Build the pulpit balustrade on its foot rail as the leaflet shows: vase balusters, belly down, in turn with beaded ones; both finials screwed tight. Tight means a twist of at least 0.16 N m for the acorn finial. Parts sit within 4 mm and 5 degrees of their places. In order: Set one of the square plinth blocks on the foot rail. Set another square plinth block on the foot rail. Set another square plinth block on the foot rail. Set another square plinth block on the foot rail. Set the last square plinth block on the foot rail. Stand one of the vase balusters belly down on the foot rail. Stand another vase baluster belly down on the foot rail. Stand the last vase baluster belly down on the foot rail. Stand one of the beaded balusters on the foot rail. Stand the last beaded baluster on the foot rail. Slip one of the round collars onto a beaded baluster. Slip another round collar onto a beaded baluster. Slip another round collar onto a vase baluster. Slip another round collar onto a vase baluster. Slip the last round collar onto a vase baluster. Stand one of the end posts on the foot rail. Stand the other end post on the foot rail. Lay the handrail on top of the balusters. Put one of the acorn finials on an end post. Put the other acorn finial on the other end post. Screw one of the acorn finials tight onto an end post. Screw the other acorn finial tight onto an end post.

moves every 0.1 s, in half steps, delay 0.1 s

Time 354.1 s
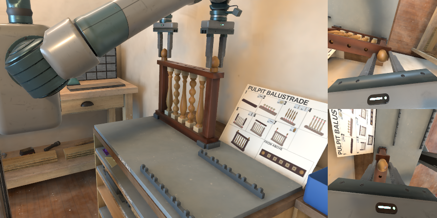C519 R551540503500600500417500444047e516474425 L501541590500600500416500554047e418495584

R498498496500370500500 L497496497500362500500
R498498496500370500500 L498498496500362500500
R498500496500372500500 L498498496500362500500e505486491
R498500496500372500500 L498498496501362498500
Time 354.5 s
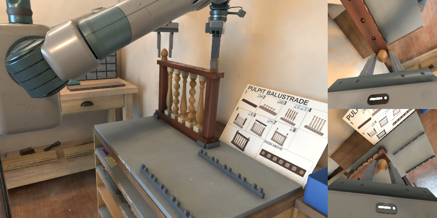C519 R551540503500600499481499402047e518478424 L501541590500600500403500474047e418494584

R500500497502370501500 L498496496501362498500
R497498497502370501500e508522507 L498496496501362498500
R497498497500370500500 L498498499498362499500
R498498499501370498500 L498498499498362499500
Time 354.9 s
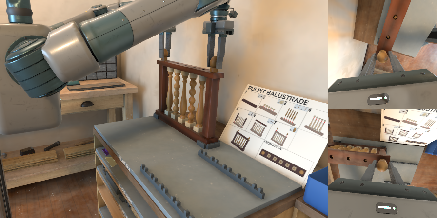C519 R551540503500600500555500417047e521482423 L501541590500600501454501411047e418491583

R500498497500370500500 L497498497500362500500
R498498496500370500500 L498498496500362500500
R498500496500370500500 L498496496500362500500e509484489
R498500496500370500500 L498498496500362500500
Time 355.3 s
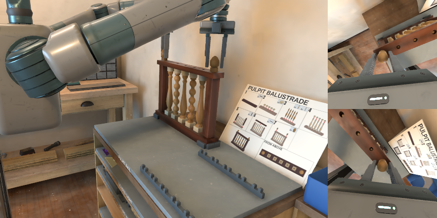C519 R551540503500600500598500480047e522485423 L501541590500600500534500406047e418489582

R498498496500370500500 L498496496500362500500
R497498497500370500500 L498498496500362500500
R497498497500372500500 L497498497500362500500
R497498497500372500500e502514510 L497498497500362500500
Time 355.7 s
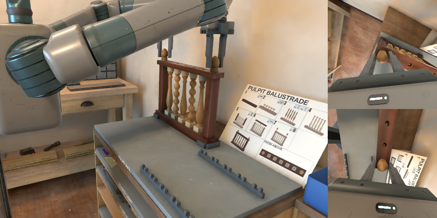C519 R551540503500600500584500555047e524488423 L501541590499600500592500462047e417486581

R498498496500370500500 L497498497502366501500
R498500496500370500500 L498496496502404501500
R498498496500370500500 L498496496500448500500
R500498497500370500500
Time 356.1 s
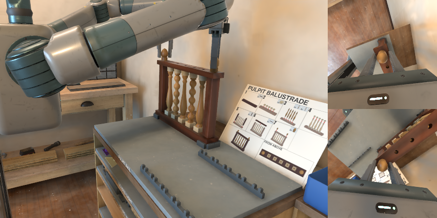C519 R551540503500600500521500598047e524490423 L501541590499600500593501537047e417484580

R498498499500370500500
R497500497500370500500
R497500497498376499500
R498498496498410499500
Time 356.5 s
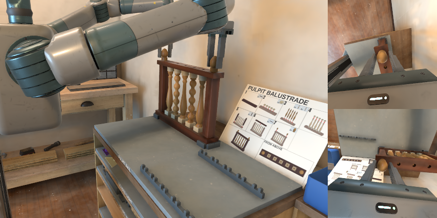C519 R551540503500600500446499584047e525493423 L501541590500600499590501544047e417484580

R497496497500450500500
hold
R498498496500496500492 L500498497500500500492
Le511498494
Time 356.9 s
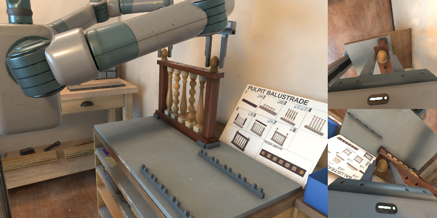C519 R551540503500600500417500556047e525494424 L501540590500600499590501544047e417484580

R500500497500502500492
R498500496500502500492 L498498496500500500492
hold
L498498496500500500492
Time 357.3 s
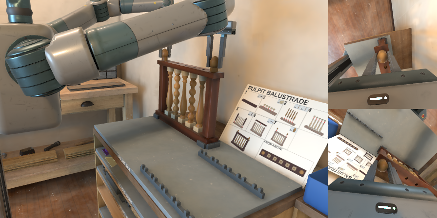C519 R551540503500600500418500557037e526494424 L501541590500600499590501544036e417483580

R498500499500504500492 L498498496500504500500
R498500499500540500500 L498498496500540500492
R497500497500582500500e495492506 L498498496500584500500
R497500497500614500500 L498498496500618500500
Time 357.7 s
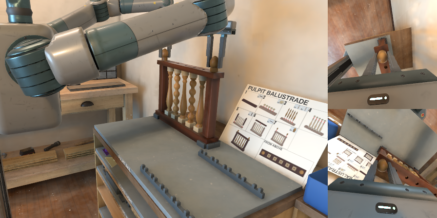C519 R551540503500600500421500562036e525494424 L501541590500600499592501539036e417484580

R498500496500628500500 L498498499500632500500
R498500496500632500500 L498498499500634500500
R498500496500632500500 L498498499501634498500
R498500496500632500500 L497498497501634498500
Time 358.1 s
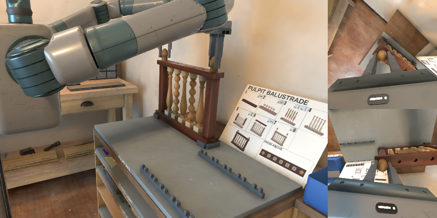C519 R551540503500600500481500598036e525491423 L501541590499600500594501466036e417487581

R498500496500632500500 L497498497501636498500e507510501
R498500496500632500500e492486506 L500498497500636500500
R498500496500632500500 L500498497500636500500
R498500496500632500500 L500498497500634500500
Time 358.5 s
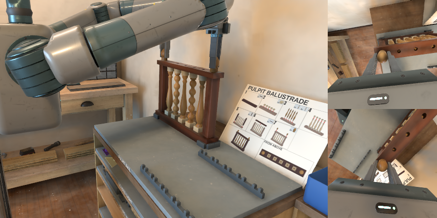C519 R551540503500600500557500582036e524489423 L501541590500600500541500409036e417489582

R500500497500632500500 L500498497501634498500
R498500496500632500500 L500498497501636498500
R498500496500632500500 L500498497501636498500
R498500496500632500500 L498498499501636498500
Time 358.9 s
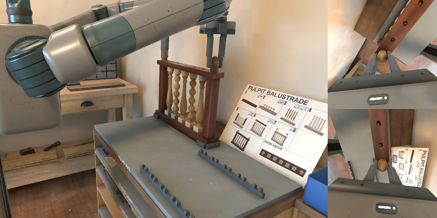C519 R551540503500600500598500518036e523486423 L501541590500600500462500408036e418491583

R498500496500632500500e490484512 L500498497501634498500
R498500496500632500500 L500498497501634498500
R497500497500632500500 L500498497501636498500e510508498
R497500497500632500500 L500498497501636498500
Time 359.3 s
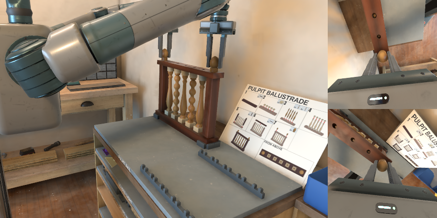C519 R551540503500600500582500442036e521483423 L501541590500600500407500464036e418494584

R497500497500632500500 L500498497501636498500
R500500497500632500500 L500498497501636498500
R497500497500632500500 L500498497501630498500
R497500497500632500500e487484512 L498498496500596500500
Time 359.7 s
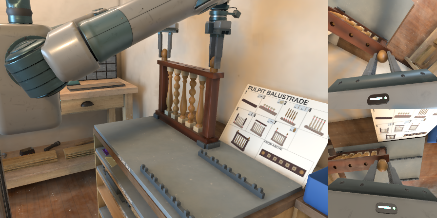C519 R551540503500600500516500401036e520480423 L501541590500600500409500542036e418495584

R497500497500632500500 L498498496500554500500
R497500497500632500500
R498500499500632500500
R497500497500632500500
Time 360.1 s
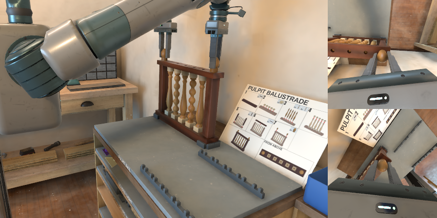C519 R551540503500600500441500419036e517476424 L501541590500600500434501575036e419496584

R497500497500628500500e483482517
R498500496500596500500
hold
hold
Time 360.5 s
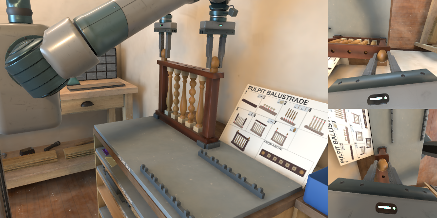C519 R551540503500600500403500477037e514472425 L501541590500600499434501575036e419496584

hold
hold
R498498496500502500524 L498498496500502500524
hold
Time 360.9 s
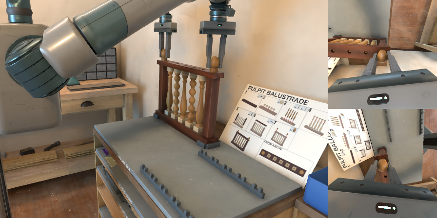C519 R551541503500600500401500485036e514472425 L501541590500600499434501575036e419496584

hold
hold
R498494496 L498494496
R498474496 L497474497
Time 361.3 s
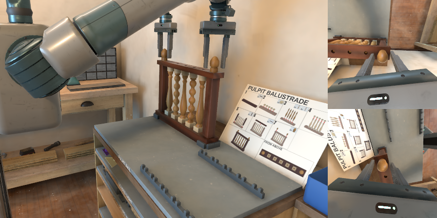C519 R551541503500600500401500486060e514472425 L501541590500600499435501576060e419496584

R498448496 L498446496
R497420492 L494418495e513444469
R490404487 L487404494e506426463
R476414469 L464412493e480428477
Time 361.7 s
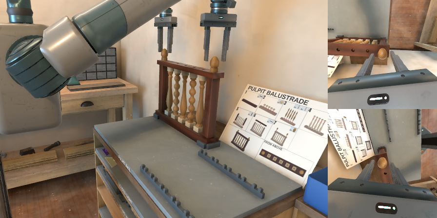C519 R551532503500600500401500486060e512469426 L501532590500600499435501576060e419492582

R459434449 L438434489e452450501
R439460424 L405458484e415460522
R426474408 L384474482e392474534
R426484408 L387484482e398486533
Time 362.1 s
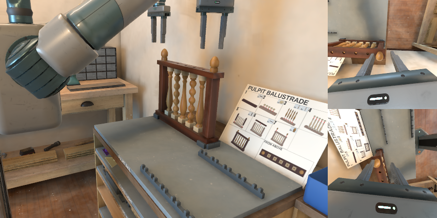C519 R544521494500600500401500486060e509461418 L490521588501600500435501576060e411481582

R437488422 L404490483e418492525
R461494450 L441494489e453494512
L473498495
hold
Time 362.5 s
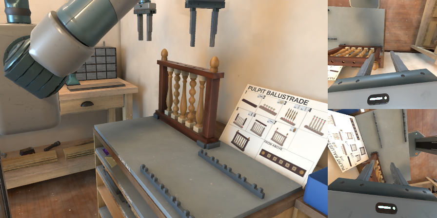C519 R534519482501600500401501486060e507455401 L475519586501600500435501576060e394478586

hold
hold
hold
hold
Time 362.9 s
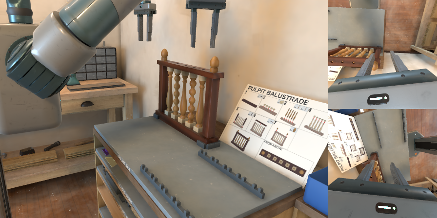C519 R534519482500600500401500486060e508455400 L475520586500600499435501576060e393478586

L495496496
R498498496 L495496496
hold
R497498497
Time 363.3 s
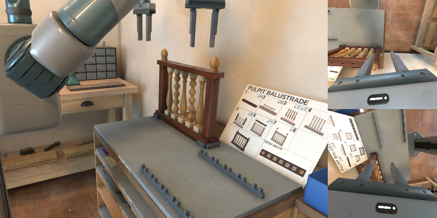C519 R534519482500600500401500486060e508455400 L474519586500600499435501576060e393478586

hold
hold
hold
hold
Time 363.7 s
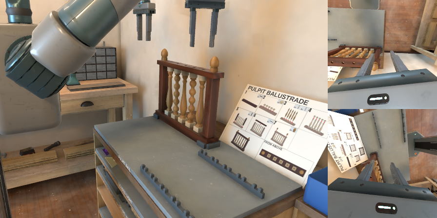C519 R534519482500600500401500486060e507454400 L474519586500600499435501576060e392478586

hold
hold
hold
L498498496
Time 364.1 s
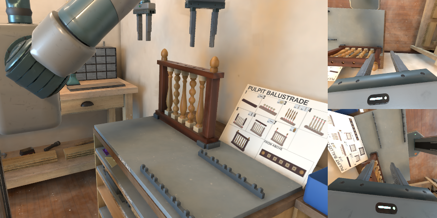C519 R534519482500600500401500486060e507455400 L474519586500600499435501576060e392478586

hold
hold
hold
hold
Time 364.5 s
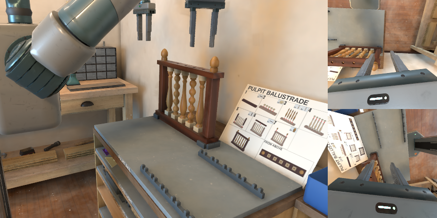C519 R534519482500600500401500486060e507455400 L474519586500600499435501576060e392478586

done
